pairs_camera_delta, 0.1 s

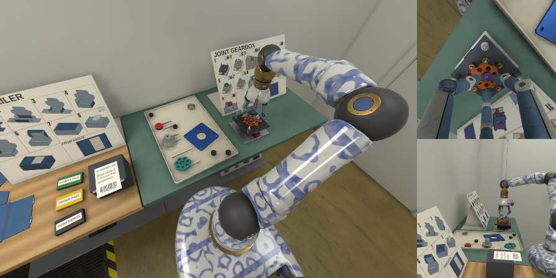R 194 -107 725, 0 60 80, -64 -61 46, 25, tips 0 -20 147, 18 10 147, -18 10 147. Base. Camera 613, 0 -60 -80

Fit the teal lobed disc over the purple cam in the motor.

position x=+0 y=-9 z=-12 grip=+1 thumb thumb_x=+0 thumb_y=+1 thumb_z=+0 index index_x=+0 index_y=+0 index_z=+0 middle middle_x=+0 middle_y=+0 middle_z=+0
